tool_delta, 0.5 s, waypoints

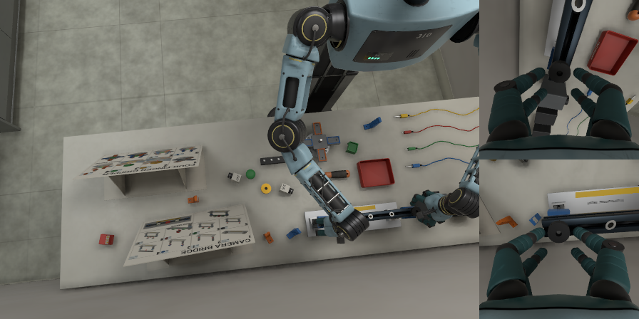R 314 1106 32, 0 100 0, 100 0 4, 40, tips 18 -28 131, 19 28 131, -19 28 131, -19 -28 131. L 640 1105 91, 0 100 0, -35 0 94, 40, tips 19 28 131, 19 -28 131, -19 -27 131, -19 28 131. Base. Camera 1315, 1 97 24, 100 -1 0

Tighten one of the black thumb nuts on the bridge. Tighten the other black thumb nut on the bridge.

R513518500500500357499t500499500i500500500m500500500r500500500 L513518501500500354499t500501500i500500500m500500500r500499500 B500500500
